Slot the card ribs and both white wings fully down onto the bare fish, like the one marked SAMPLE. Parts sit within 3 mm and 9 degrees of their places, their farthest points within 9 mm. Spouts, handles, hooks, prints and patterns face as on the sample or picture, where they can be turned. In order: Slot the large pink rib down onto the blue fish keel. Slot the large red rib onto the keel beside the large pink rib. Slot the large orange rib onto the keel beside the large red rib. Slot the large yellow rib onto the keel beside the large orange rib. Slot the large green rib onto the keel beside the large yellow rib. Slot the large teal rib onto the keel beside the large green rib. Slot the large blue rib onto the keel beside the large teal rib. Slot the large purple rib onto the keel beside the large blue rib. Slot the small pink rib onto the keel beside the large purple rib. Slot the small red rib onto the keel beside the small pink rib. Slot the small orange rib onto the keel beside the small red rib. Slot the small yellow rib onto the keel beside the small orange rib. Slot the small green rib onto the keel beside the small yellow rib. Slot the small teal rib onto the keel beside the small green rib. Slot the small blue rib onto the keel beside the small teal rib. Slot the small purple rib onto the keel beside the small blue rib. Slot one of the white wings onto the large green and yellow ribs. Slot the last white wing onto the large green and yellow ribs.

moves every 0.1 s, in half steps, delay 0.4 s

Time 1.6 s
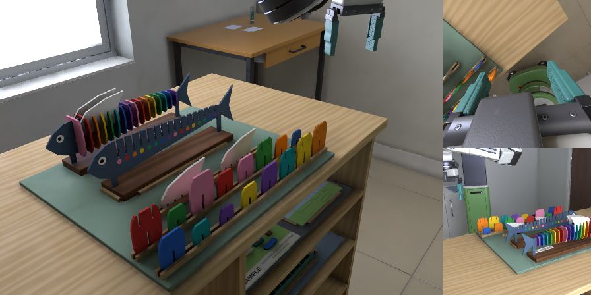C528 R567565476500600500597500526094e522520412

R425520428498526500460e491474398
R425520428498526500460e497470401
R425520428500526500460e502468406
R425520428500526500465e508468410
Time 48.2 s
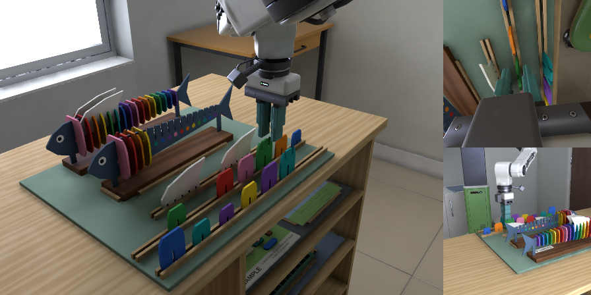C528 R521596436500600500576500435020e517509359

hold
hold
hold
hold
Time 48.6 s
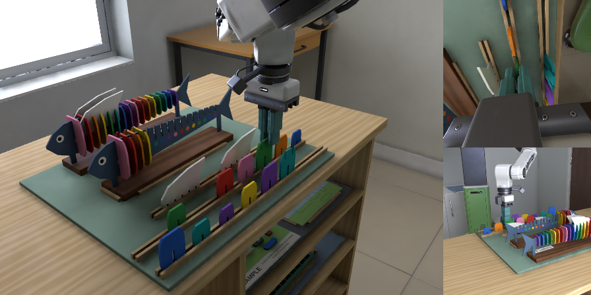C528 R521598436500600500576500435005e518510359

R502484500
R502464500
R500440500
R496422500500496500500
R490412499500484500500
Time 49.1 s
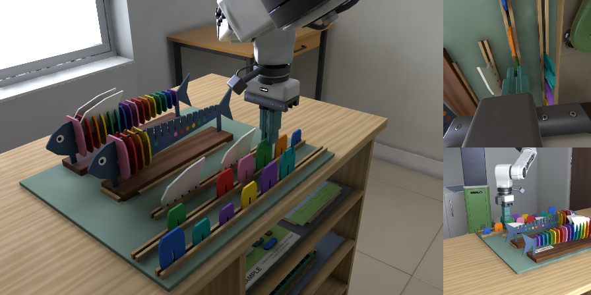C528 R521598436500600500576500435003e518510359

R480412498500470500500
R468426499500464500500
R458444499500462500500e492472495
R448468498498460500500
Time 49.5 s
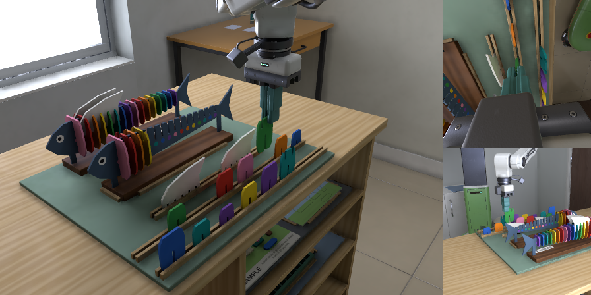C528 R521584436500600500578500437003e516504357

R442488498500460500500
R438498499500462500500
R432500499500462500500
R430500498500460500500
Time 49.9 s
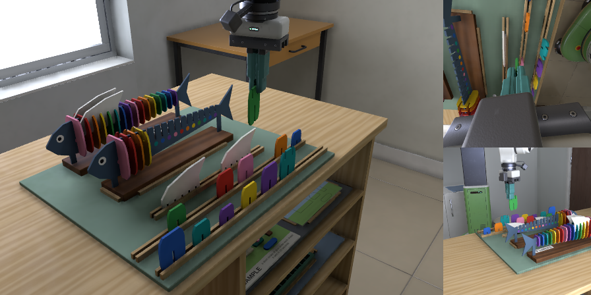C528 R513569436500600500592500460003e514498354

R430500498500460500500
R430500498500462502500
R430500498500462502500e492496517
R430500498500460502500e492494519
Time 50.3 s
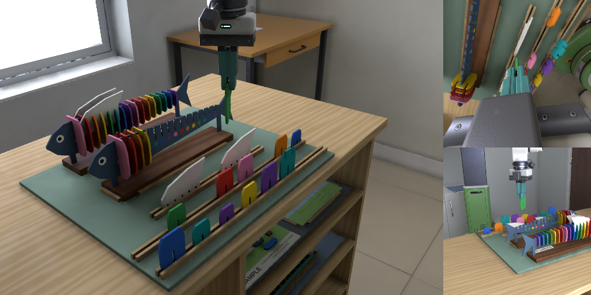C528 R499569436500600500599500489003e514498355

R430500496500460500500e491498523
R432500499500462500500e493500523
R432500499500462502500e491498529
R438500499500460502500e493496525
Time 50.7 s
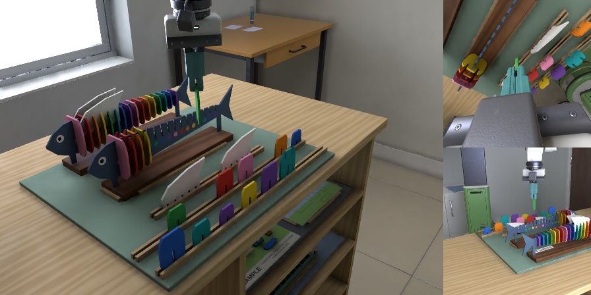C528 R483569435500600500598500518003e513498359

R444500498500460502500
R452500499500462502500
R460500498500462500500
R474500499500468500500
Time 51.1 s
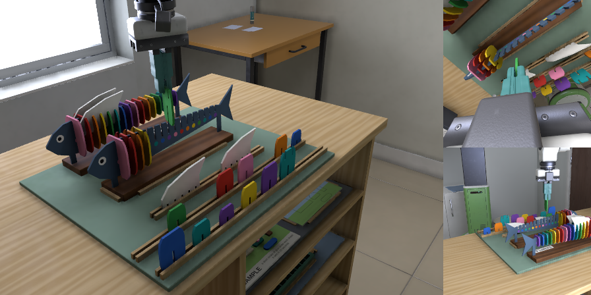C528 R469569435501600500589500546003e511498364

R484498500500476502500
R492500499500486502500
hold
hold
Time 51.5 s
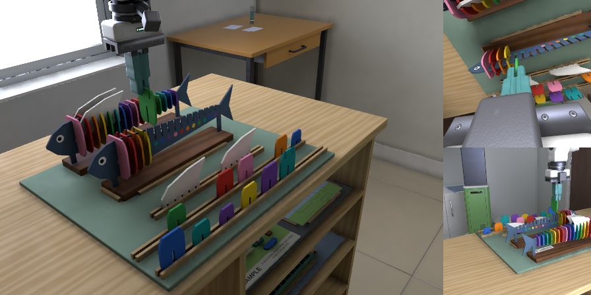C528 R460569435501600500574500567003e509498370

R502498500
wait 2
R500506500
R500514500
R500518500
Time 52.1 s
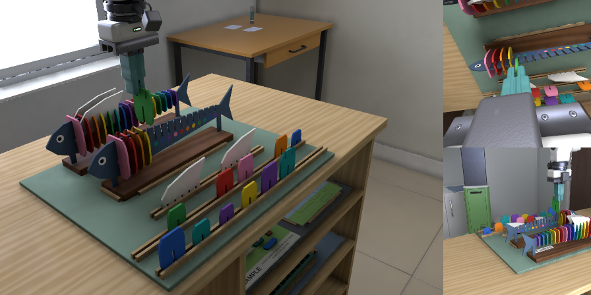C528 R457569434500600500565500576003e509498372

R500520498
R500524498
R500528500
R500532500
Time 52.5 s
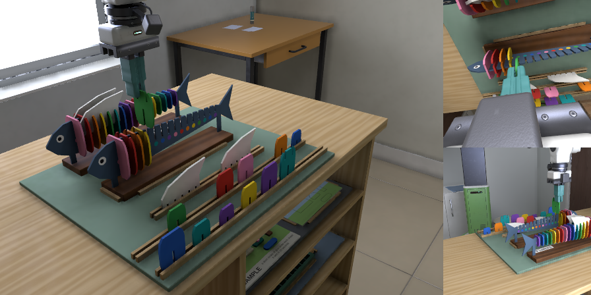C528 R457571434500600500565500576003e510498372

R500534500e503510506
R502534500
R502532500
R500534500
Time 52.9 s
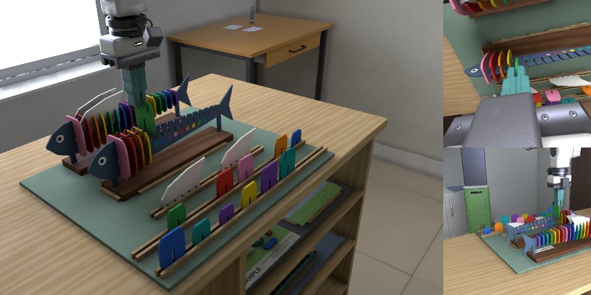C528 R457576434500600500565500576003e510501373

R500534500
R500532500
R502526500
R502522500
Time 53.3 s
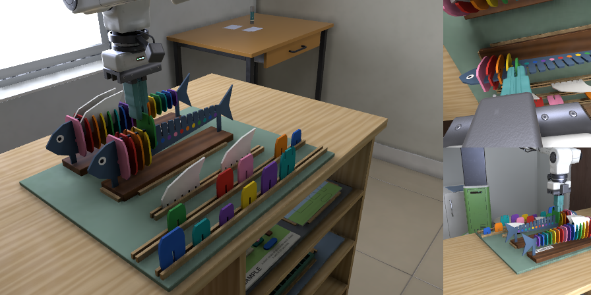C528 R457582434500600500565500576003e511503375

R500518500
hold
hold
hold
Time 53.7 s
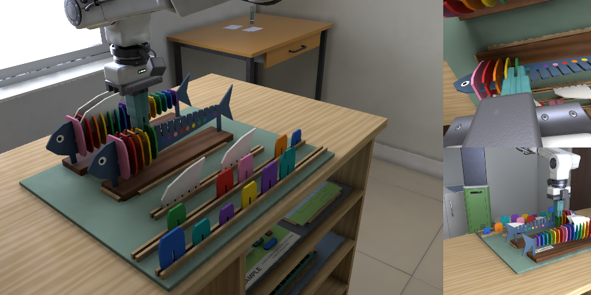C528 R457588434500600500565500576003e512506377

hold
hold
R502502500
R502500500502500500510
R502500500502500500507
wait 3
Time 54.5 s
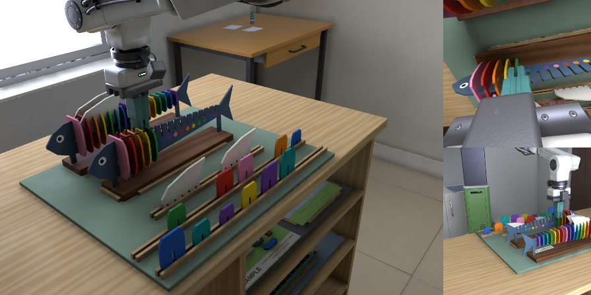C528 R457589434500600500565500576003e512507377

hold
hold
R500498500
hold
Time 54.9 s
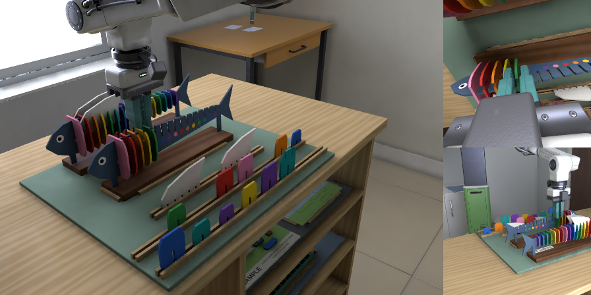C528 R458589434500600500565500576013e512507377

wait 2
R500486500
R502474500
R504468498500506500500
R508472499498512500510
R518482498500522500500e498488482
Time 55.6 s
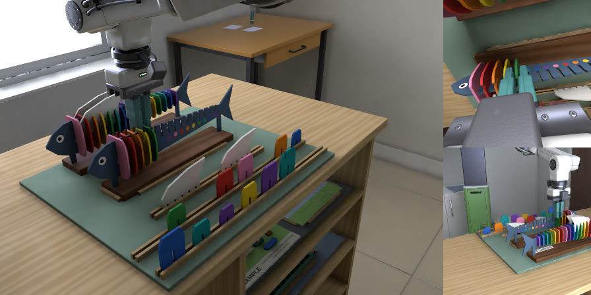C528 R458589434500600500565500576010e512507376

R532494497500532500500e503494472
R547500495500538500500e506500466
R557500494500538500500
R565500493500538500500
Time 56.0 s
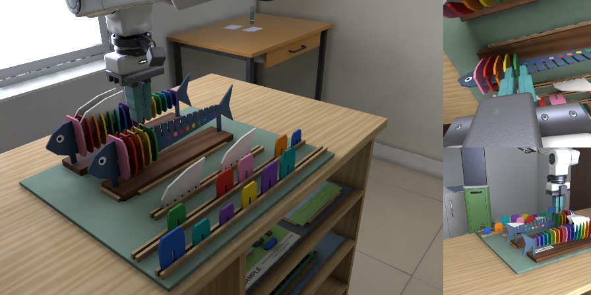C528 R459583435500600500570500571010e512505374

R571500494500538498500
R575500492500538498500
R577500492500538500500
R577504492500538500500e509496469
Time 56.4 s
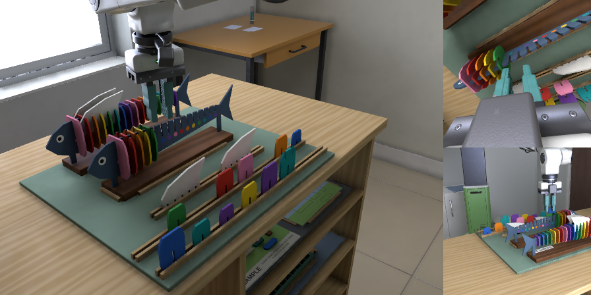C528 R469582433499600500587501549020e513504367

R577506492498538498500
R577510492498538498500
R577512492500538500500
R577516492500538500500
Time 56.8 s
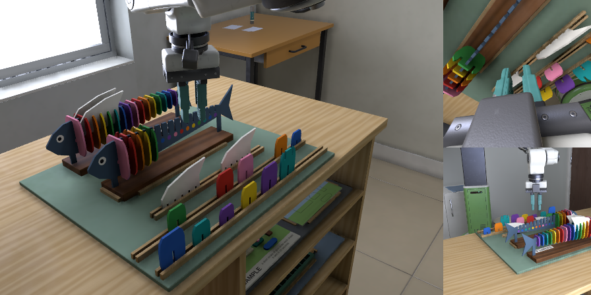C528 R486583432499600501597501522020e516506358

R577518492500538498500
R575518492500538498500
R575518492500538500500
R571518494500536500500
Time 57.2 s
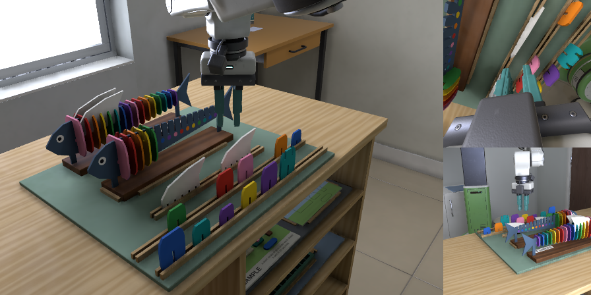C528 R503585430499600500600501493020e518505352

R565516493500536500500
R553512494498538500500
R543510497498538498500
R530508497500532498500
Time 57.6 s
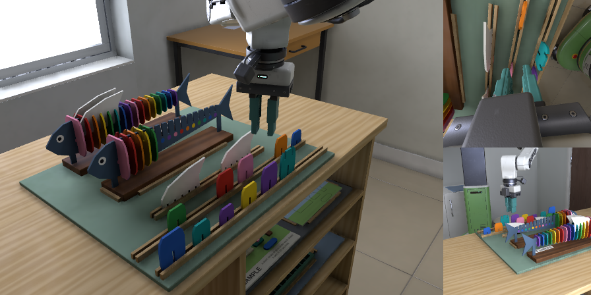C528 R519589429499600500594501465020e520507349

R520506498500524500500
R510502499500512500500
hold
R500498500500500500500
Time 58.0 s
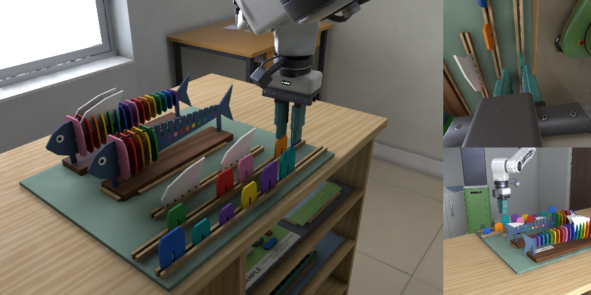C528 R530592428500600500581500441020e520507350

hold
hold
hold
R498510498
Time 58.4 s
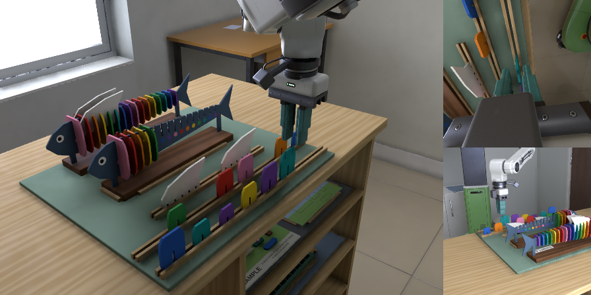C528 R532593427500600500576500435020e519506350

R498520498
R500524500
R500522500500500500480
R502518500
R502512500
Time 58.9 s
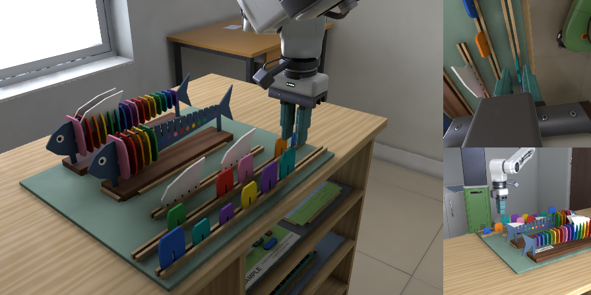C528 R532593427500600500576500435020e519506351

hold
hold
hold
hold
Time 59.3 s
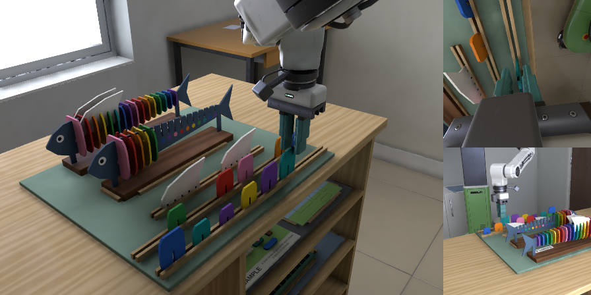C528 R532598427500600500576500435019e520509351

hold
R500482500
R500464500
R500440500500498500500
R498422502500494500500
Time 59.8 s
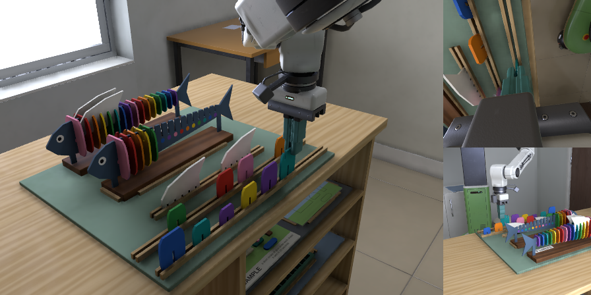C528 R532599427500600500576500435003e520509351

R488412503500484500500e485454490
R477412504500472500500
R465426504500464500500
R453444507500462500500
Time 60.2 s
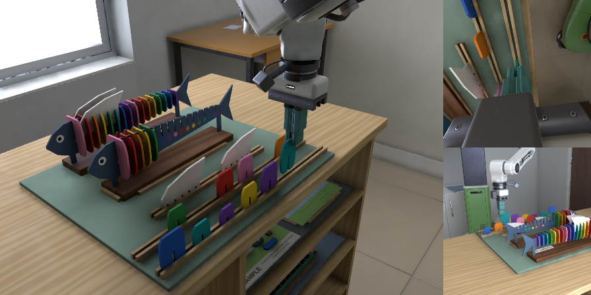C528 R532591427500600500576500435003e519505350

R441468510500462500500
R432488511500460500500
R428498510500460500500
R424500510500460500500
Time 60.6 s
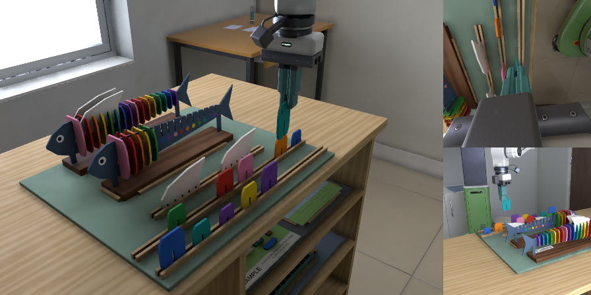C528 R527573428500600500587500450003e517497348

R422500512500462500500
R422500512500462500500
R424500512500460502500e489498523
R424502512500460502500e489498527
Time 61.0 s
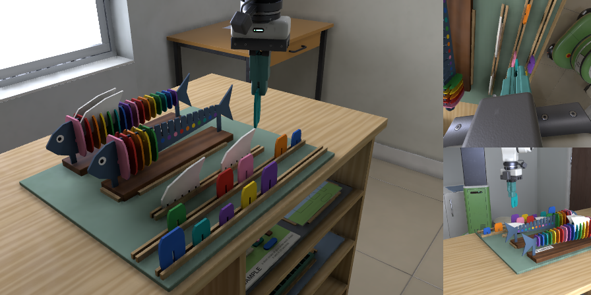C528 R513569430500600500598500478003e516496349

R422500512500462502500e489500529
R424502512500462500500e488502533
R424500512500460500500e488500535
R424500512502460502500e488500537
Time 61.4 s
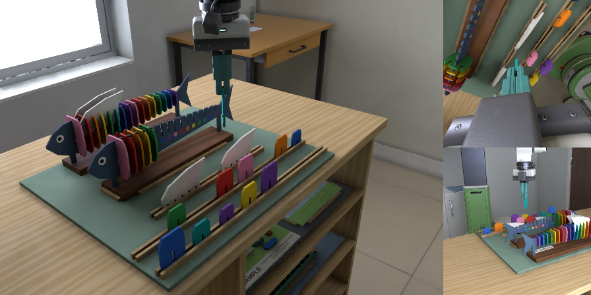C528 R496569433501600500600500507003e515497353

R428502510500462502500
R437502509500462502500
R447500508500460502500
R455500505500462502500
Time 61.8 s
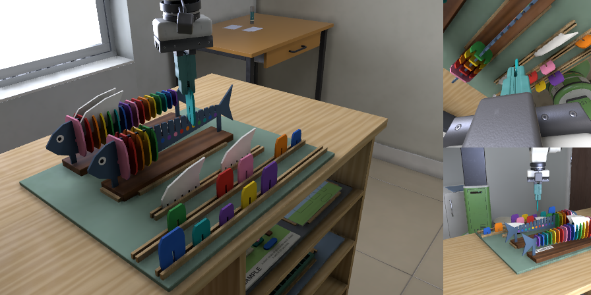C528 R479570435501600500593499536003e512497361

R469500505500468500500
R481500504500476500500
R492500501500486502500
R498500500
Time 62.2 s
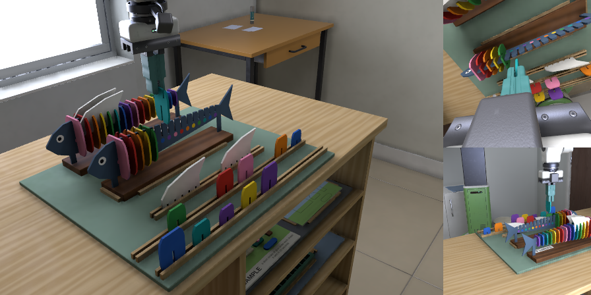C528 R465570437500600500578500562003e510498369

hold
hold
hold
R500506500
